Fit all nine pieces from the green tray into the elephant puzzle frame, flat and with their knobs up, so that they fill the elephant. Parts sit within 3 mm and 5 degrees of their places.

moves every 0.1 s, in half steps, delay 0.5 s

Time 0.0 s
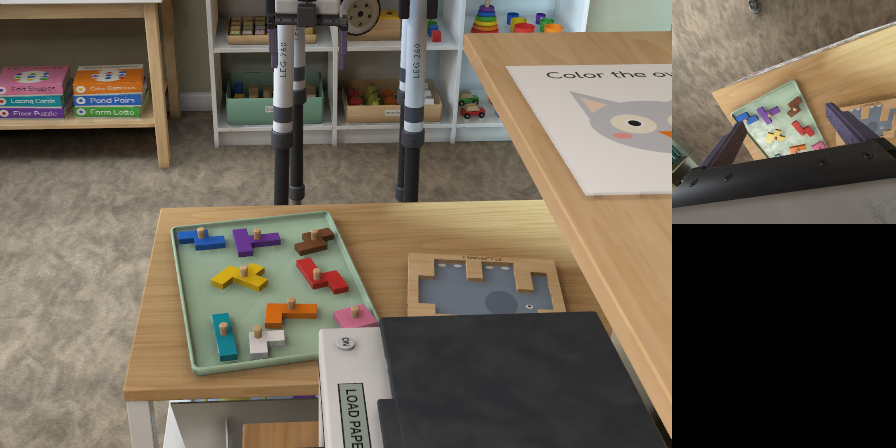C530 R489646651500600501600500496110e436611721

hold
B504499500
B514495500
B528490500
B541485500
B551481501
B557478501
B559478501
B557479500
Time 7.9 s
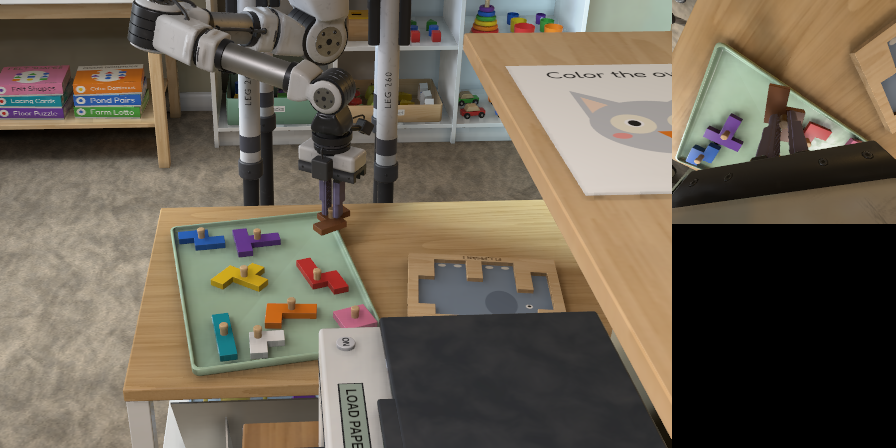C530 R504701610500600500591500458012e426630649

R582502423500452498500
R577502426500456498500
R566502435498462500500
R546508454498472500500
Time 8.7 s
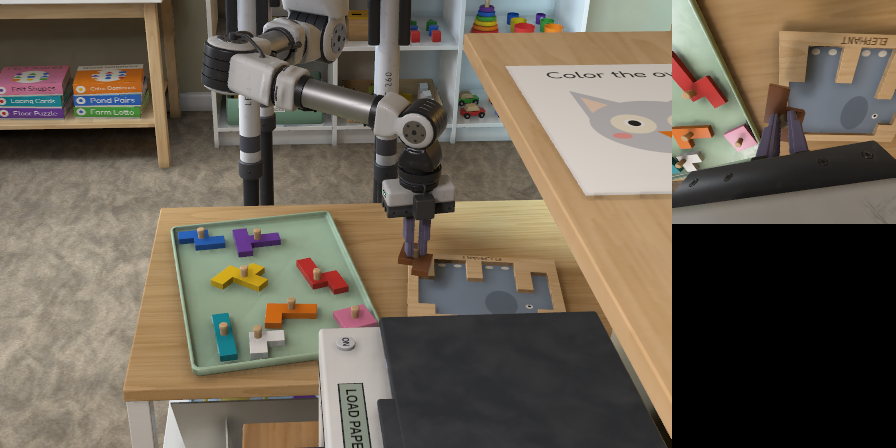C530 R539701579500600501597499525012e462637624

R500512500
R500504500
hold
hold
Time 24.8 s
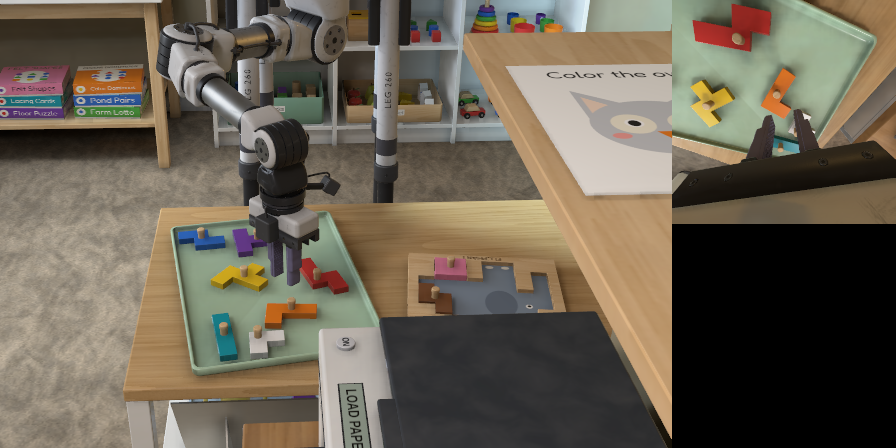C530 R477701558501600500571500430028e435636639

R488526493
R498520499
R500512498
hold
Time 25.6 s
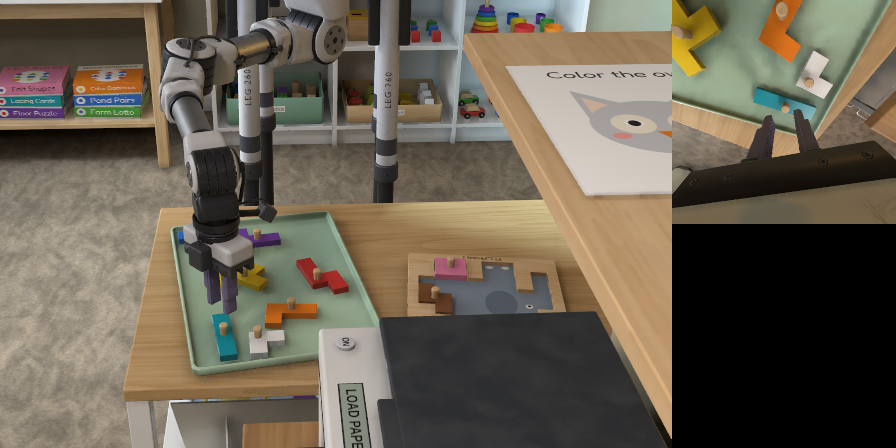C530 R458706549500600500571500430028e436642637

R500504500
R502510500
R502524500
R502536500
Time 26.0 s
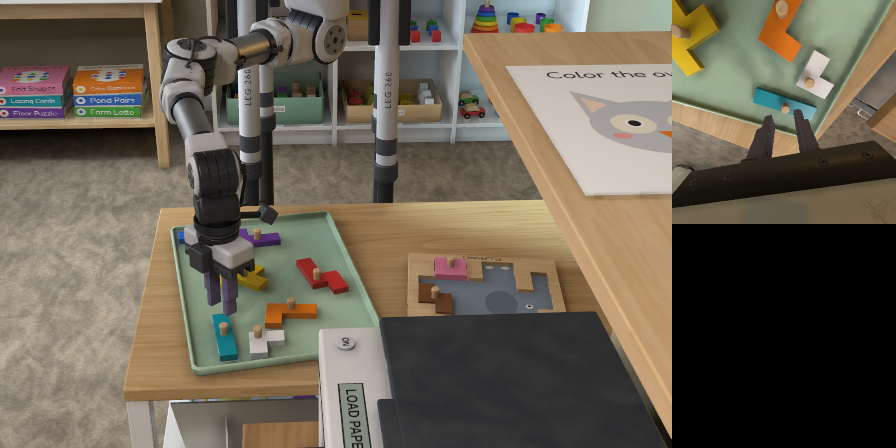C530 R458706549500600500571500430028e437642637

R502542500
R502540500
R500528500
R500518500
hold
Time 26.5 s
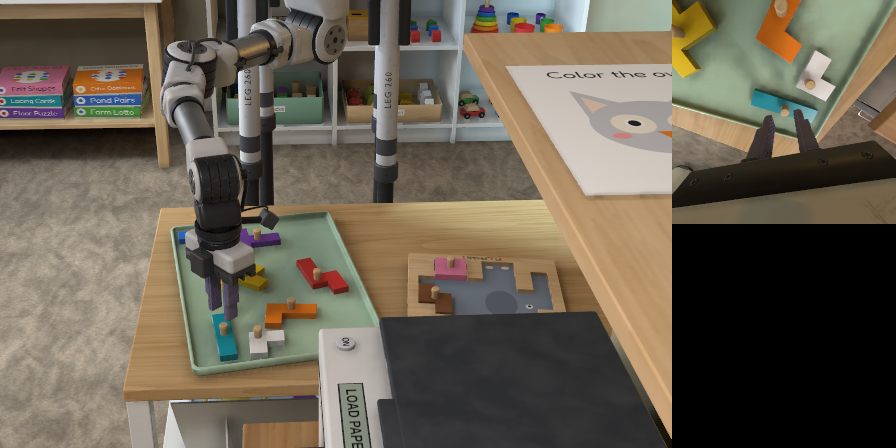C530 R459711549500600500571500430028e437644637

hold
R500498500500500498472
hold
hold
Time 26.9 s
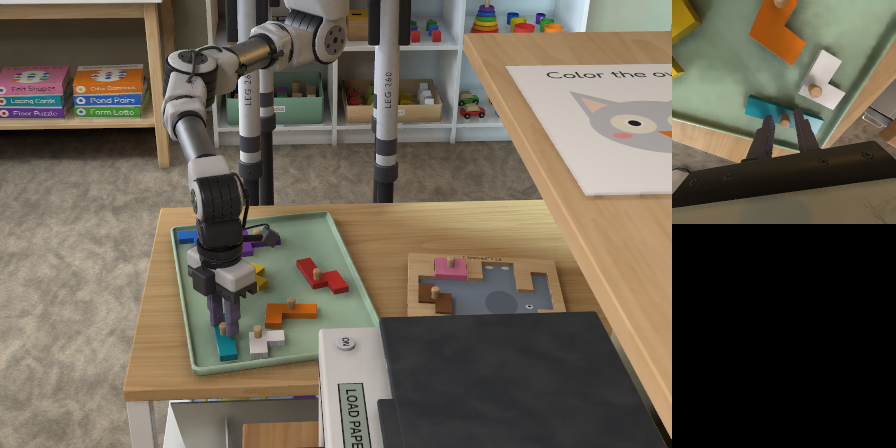C530 R459717549500600500571500429028e437647637

hold
hold
hold
hold
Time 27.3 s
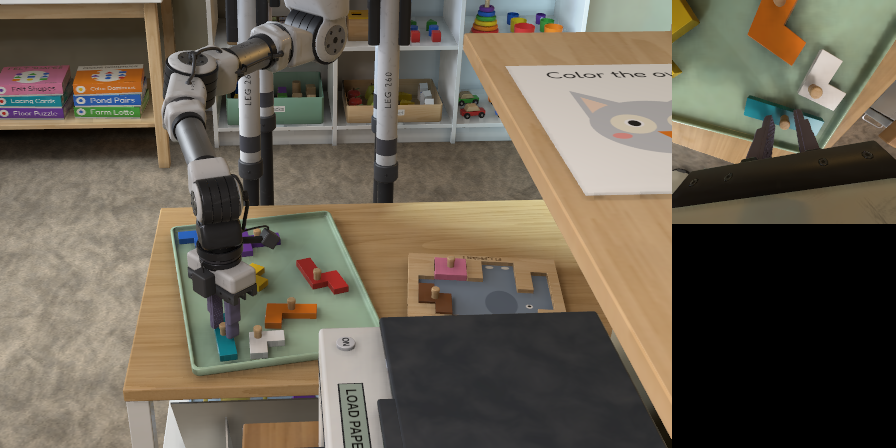C530 R459717549500600500571500429028e437647637

hold
R500494500
R500486500
R498464500
R500444500
R507432502
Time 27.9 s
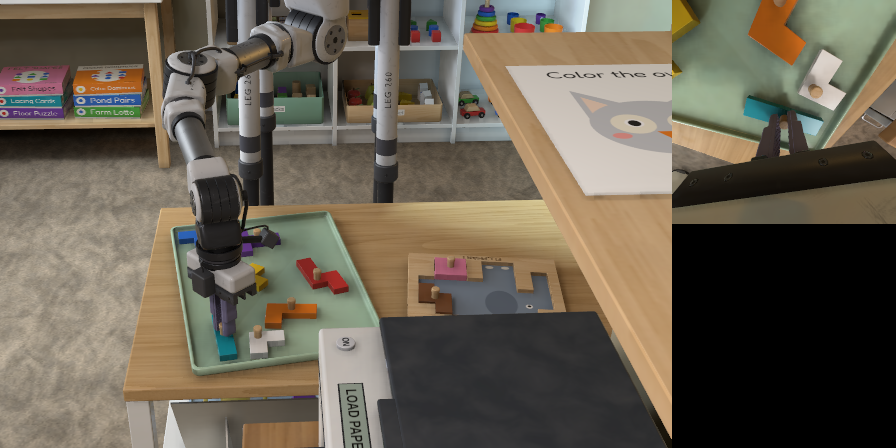C530 R459717549500600500571500429012e437647637

R519436504500502502500
R546456512500504502500
R576478517500506500500
R603492525500506500500
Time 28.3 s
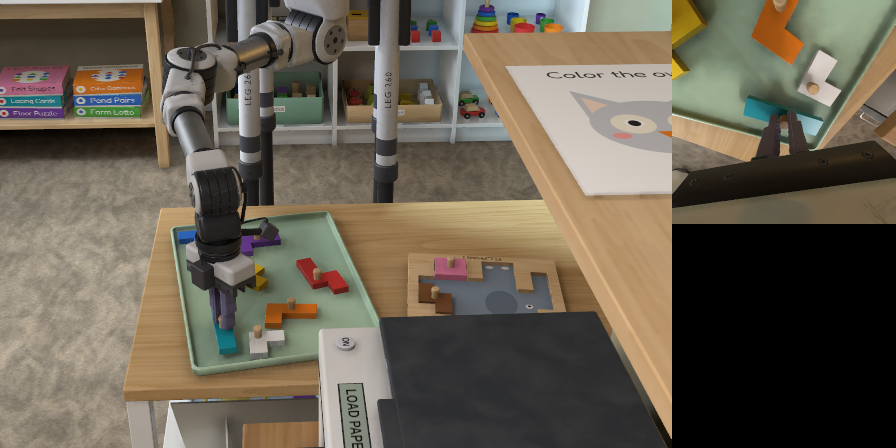C530 R459710549500600500571500430012e437644637

R620496529500508500500
R629500531500508498500
R629502531501508498500
R627500531501508498500
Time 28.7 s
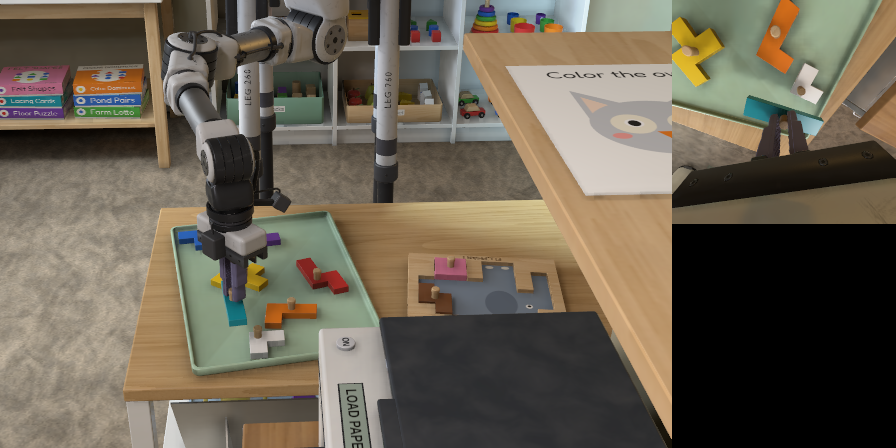C530 R468701551500600500569500428012e437638637

R629500531500508500500
R629500531500508500500
R629500531500508500500
R627500531500510498500
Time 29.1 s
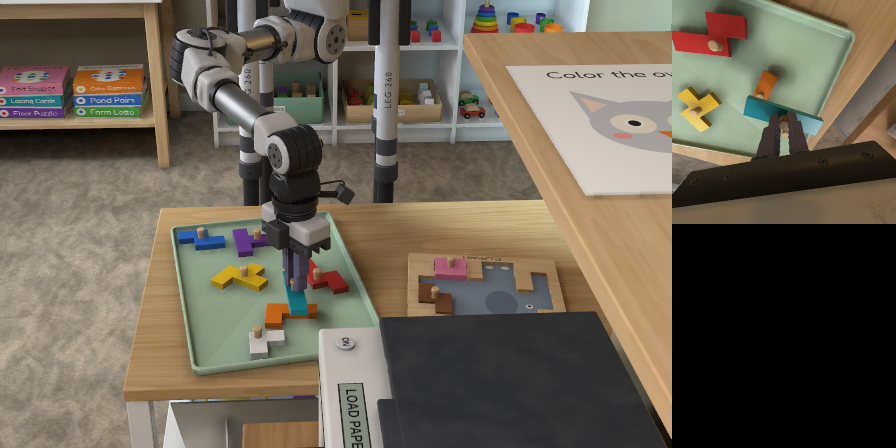C530 R493701557500600500565500424012e443636633

R627500531500510498500
R629500531500508500500
R629500531500508500500
R628500529500508500500
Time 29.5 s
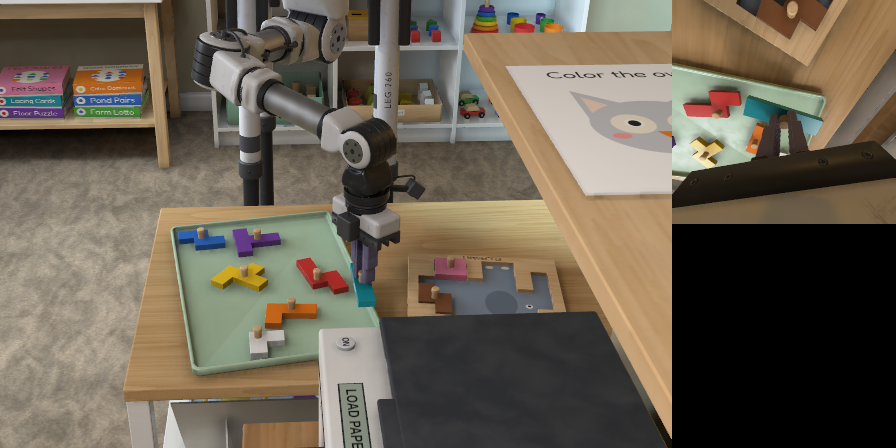C530 R520701563499600500560500420012e455635627

R626500529500508498500
R627500531500508498500
R626500529500508500500
R618500527500508500500
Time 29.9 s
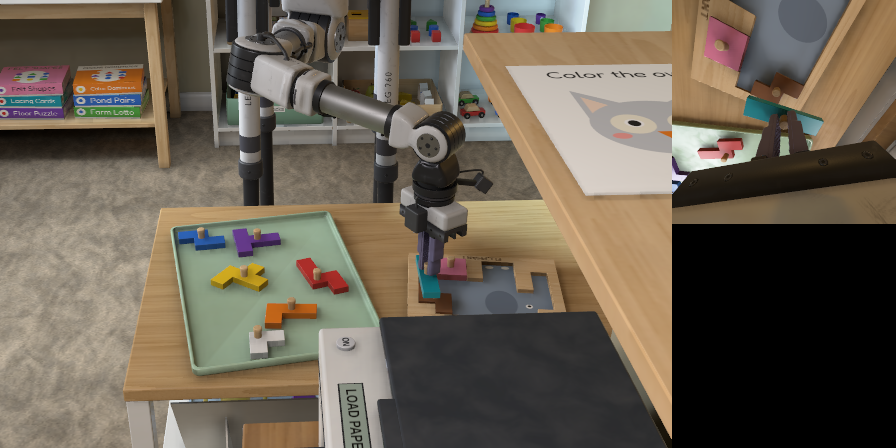C530 R547701570499600500555500416012e472635622

R605502524500506498500
R574510517500504498500
R544518510500504500500
R519526504
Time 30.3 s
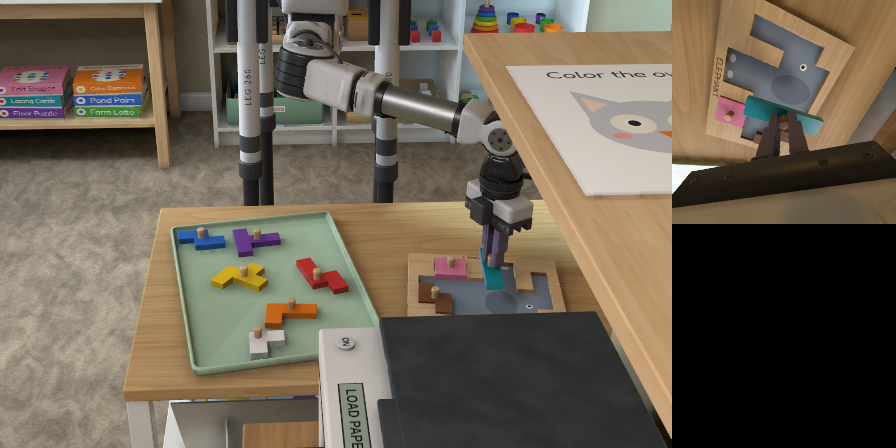C530 R573701577499600500550500413012e494637620

R507528502
R500522500
R500514500
hold
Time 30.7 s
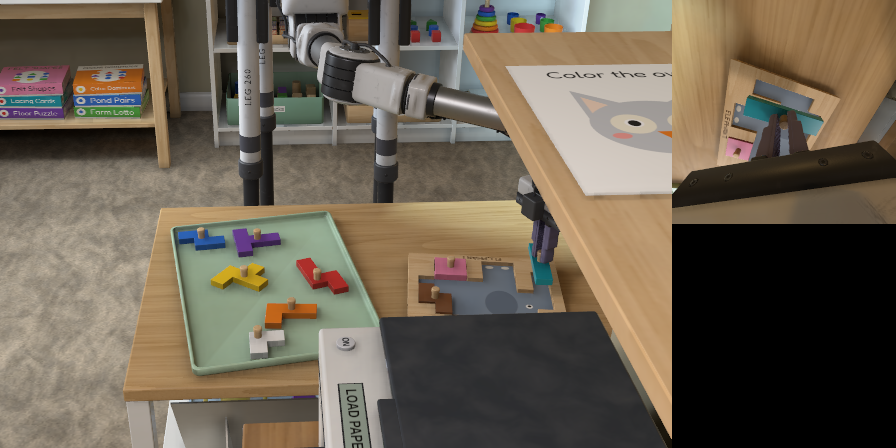C530 R590703581500600500546501411012e509639622

hold
hold
hold
hold
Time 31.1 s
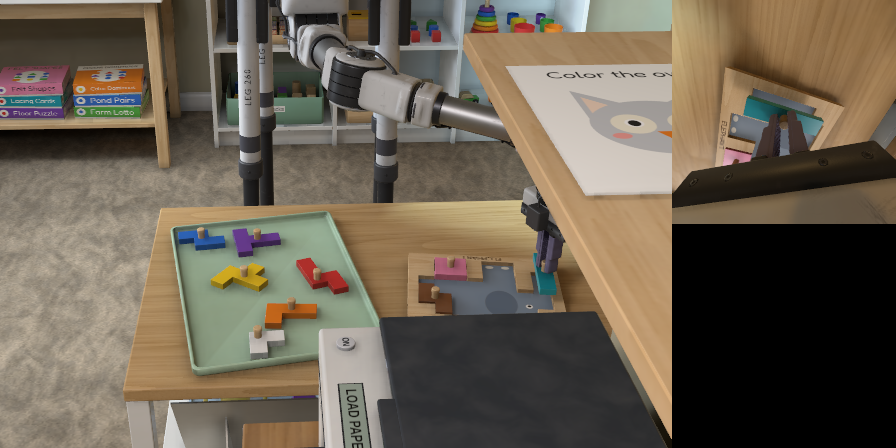C530 R591707581500600500546500411012e509641622

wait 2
R500502500
R500506500
R500510500
R500510502
R500510502
R500510502
R502510501
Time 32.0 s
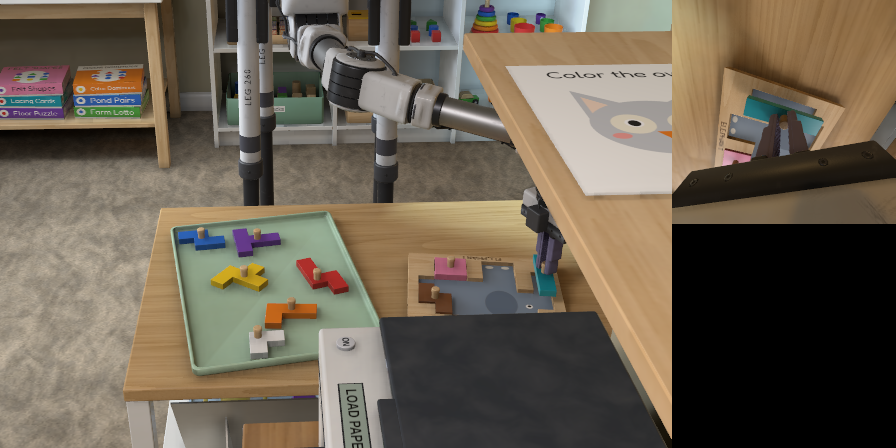C530 R591708581500600500546500411012e510642622

R502510501500498500500
R500510500
R500510500
R500508500
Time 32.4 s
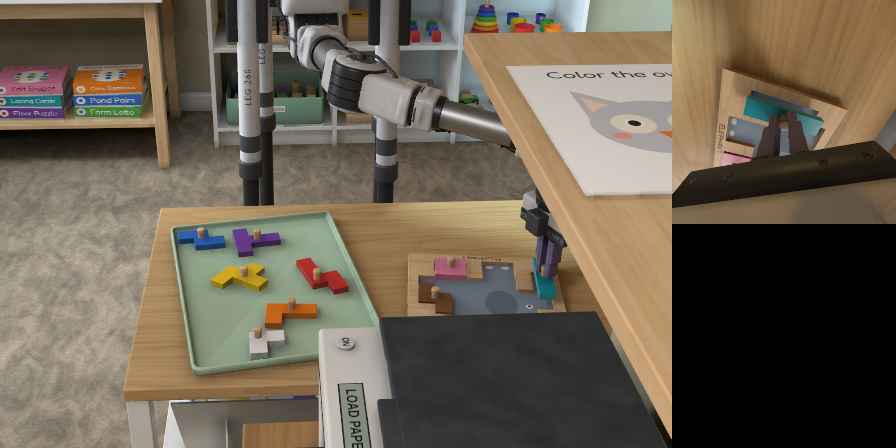C530 R591710581500600500546500411012e510643621

R500506500
R500504500
R500506500
R500506500
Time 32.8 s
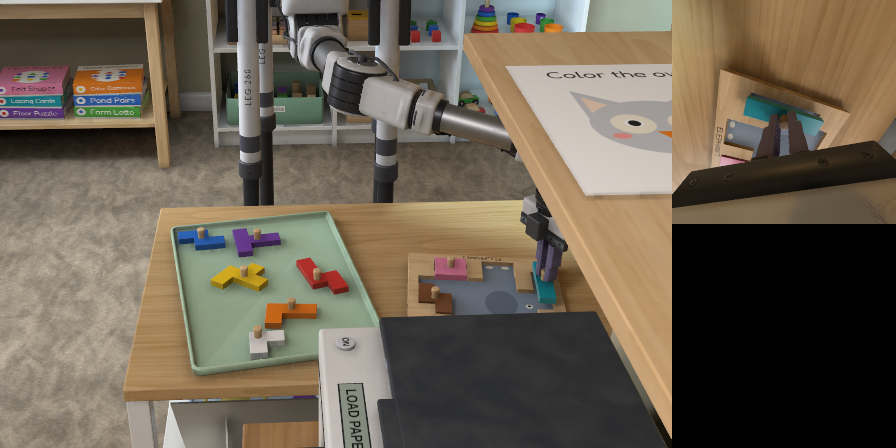C530 R591712581500600500547500412012e510644621

R500508500
R500508500
R500508500
R500506500
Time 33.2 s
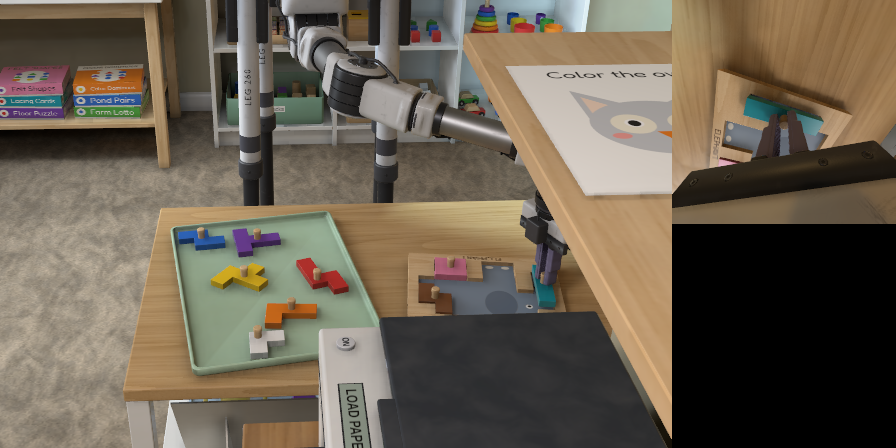C530 R591713581500600500547500412012e510644621

R500504500
hold
R500502500
hold
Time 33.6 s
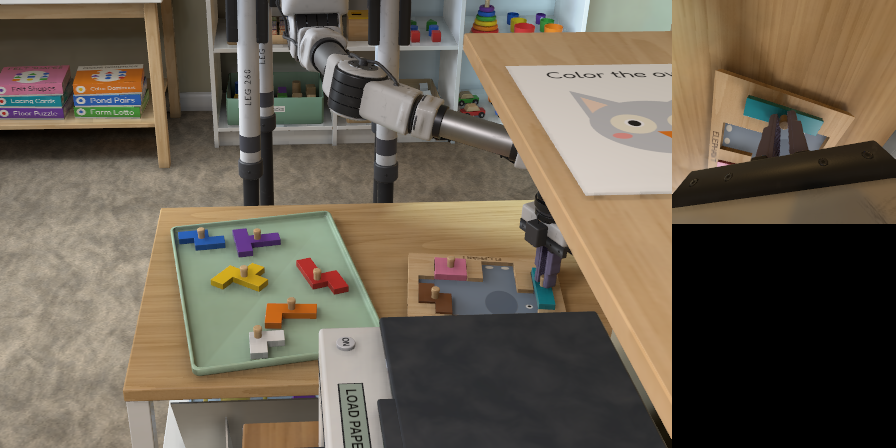C530 R591715581500600500547500412012e510645621

hold
hold
R500500500500500500510
R500500500500500500509
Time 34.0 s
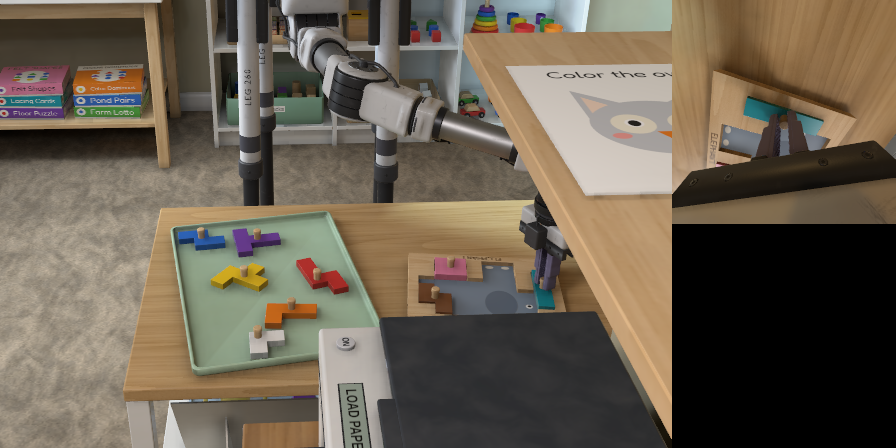C530 R591716581500600500547500412012e510646621

hold
hold
hold
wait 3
R500492500
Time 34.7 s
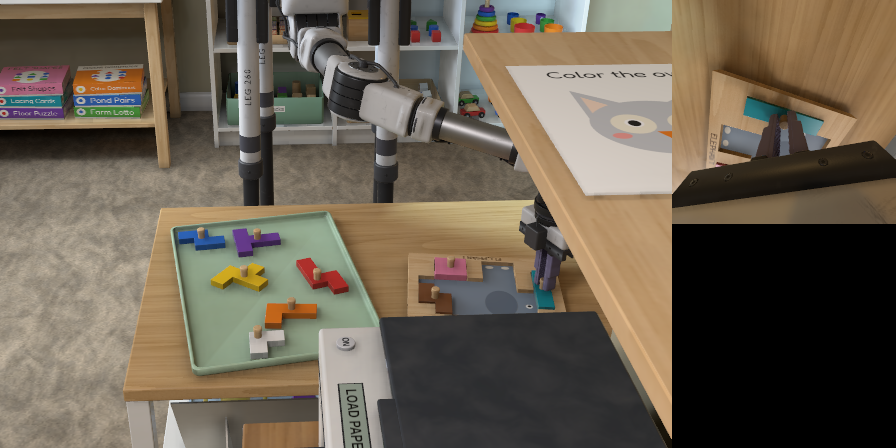C530 R591716581500600500547500412021e510646621

R500484500500500500507
R500464500
R498446499
R486438495
R471444493500502500500
R440464484
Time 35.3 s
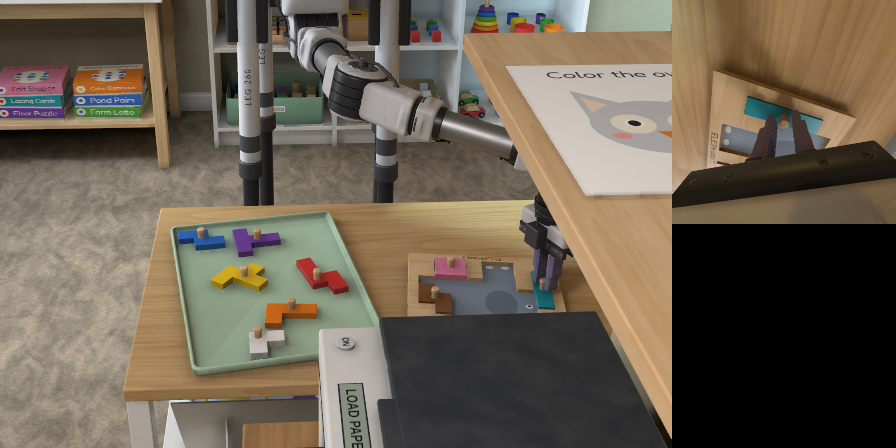C530 R591714581500600500547500412021e510645621

R414484476500502500500
R394494470500504500500
R385498468500504500500
R381500467500504500500
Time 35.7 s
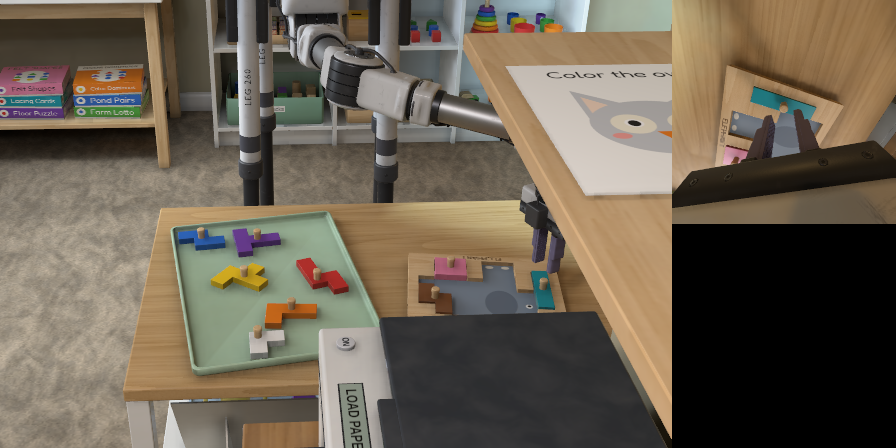C530 R588703580500600500546500411028e507639621

R380500465500504500500
R380500465
R379500466500504502500
R379500468
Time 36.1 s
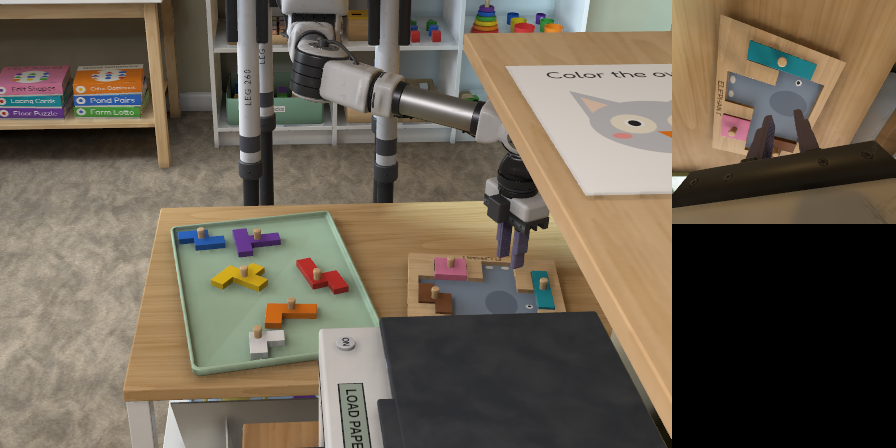C530 R568701574500600500544500410028e489636620

R381500467500504500500
R380500465500504500500
R380500465500504500500
R380500465500504500500
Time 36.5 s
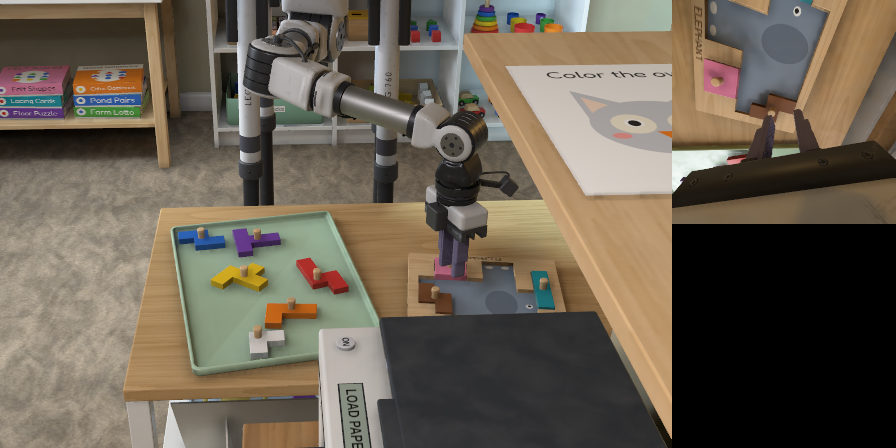C530 R543701567500600499542499409028e470636623

R380500465500504500500
R379500466500504502500
R381502467500504502500
R385502468500504500500
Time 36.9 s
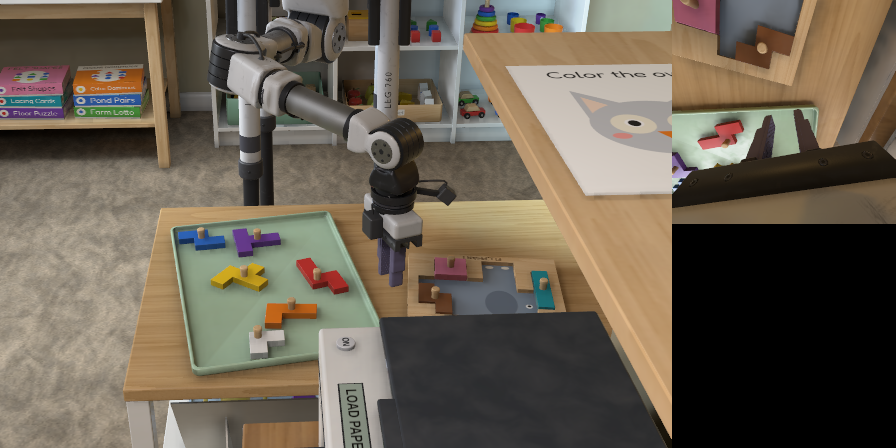C530 R518701560500600499539499408028e456636627

R392502469500504500500
R409506475
R436514483500502502500
R465522490
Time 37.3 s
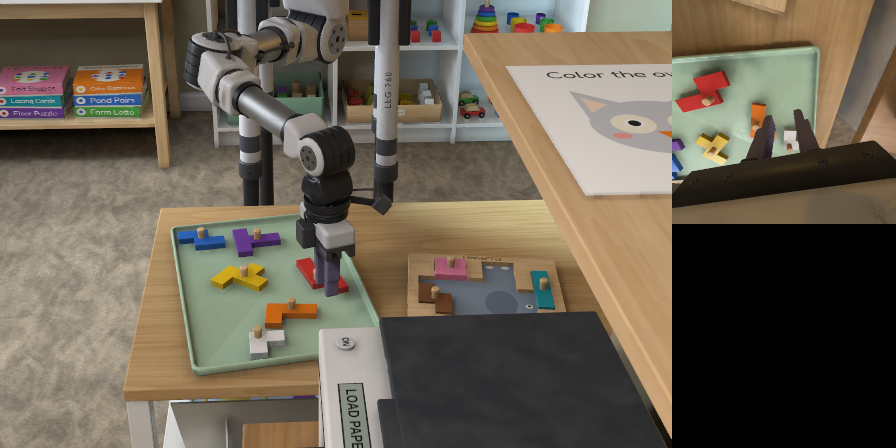C530 R493701553500600500537500407028e447637631

R486526495
R498520499
R500512500
hold
